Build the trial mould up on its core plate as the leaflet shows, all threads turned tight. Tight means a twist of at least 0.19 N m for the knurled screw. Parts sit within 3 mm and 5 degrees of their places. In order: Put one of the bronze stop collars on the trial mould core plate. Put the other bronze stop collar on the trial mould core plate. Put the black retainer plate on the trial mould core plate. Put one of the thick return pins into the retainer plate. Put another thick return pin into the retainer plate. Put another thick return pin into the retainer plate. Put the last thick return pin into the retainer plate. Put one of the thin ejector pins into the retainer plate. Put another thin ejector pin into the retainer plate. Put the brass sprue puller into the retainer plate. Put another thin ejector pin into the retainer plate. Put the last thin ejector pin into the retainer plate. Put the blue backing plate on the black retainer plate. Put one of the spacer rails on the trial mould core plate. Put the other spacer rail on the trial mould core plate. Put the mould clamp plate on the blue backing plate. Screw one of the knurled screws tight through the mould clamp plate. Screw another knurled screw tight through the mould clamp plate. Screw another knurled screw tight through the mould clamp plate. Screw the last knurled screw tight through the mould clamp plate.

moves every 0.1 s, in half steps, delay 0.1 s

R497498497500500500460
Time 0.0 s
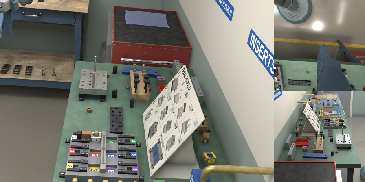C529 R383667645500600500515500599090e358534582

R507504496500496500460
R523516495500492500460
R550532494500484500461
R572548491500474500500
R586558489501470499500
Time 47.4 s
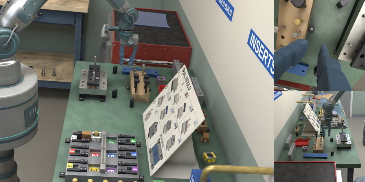C529 R507715701500600499400500495025e440589660

R574508573
R571508571501502499500
R561510561
R549512548
R529510527
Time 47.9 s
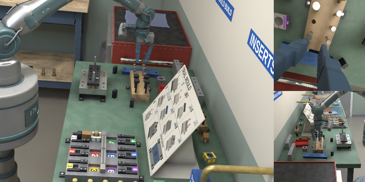C529 R527719721499600499400499496025e454613673

R512506513
R503502503
hold
hold
hold
R497512497
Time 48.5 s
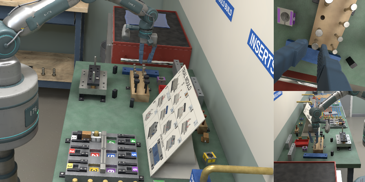C529 R529720723500600500400500496025e455616674

R497526497
R499532499
R501526499
R500514497
R500504497
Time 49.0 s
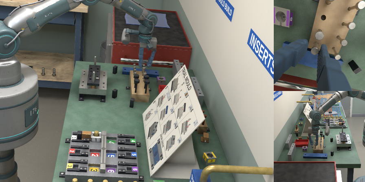C529 R529727723500600500400500496025e457620675

hold
hold
R497498500500500500475
hold
hold
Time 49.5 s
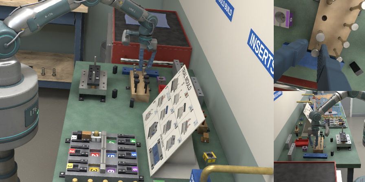C529 R529728723500600500400500496024e457621675

R497496497
hold
hold
hold
R499480499
R496460499
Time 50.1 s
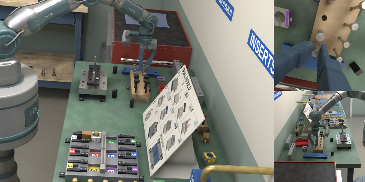C529 R529728723500600500400500496014e457620675

R494428497
R487408493
R465412484
R441430473
R420454463
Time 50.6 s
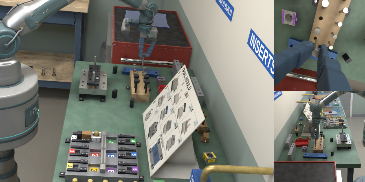C529 R526711722500600500400500496014e452609672

R407476456
R402488453
R402490453
R400490452
R399490453
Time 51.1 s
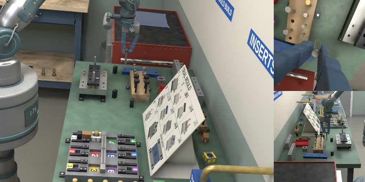C529 R503704711501600500400501496014e436587663

R400492454
R405494456
R419498462
R437504469
R462508481
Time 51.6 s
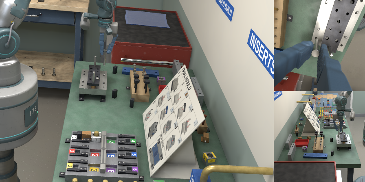C529 R478703699501600500400501496014e420574655

R483508491
R494504497500498500500
hold
hold
hold
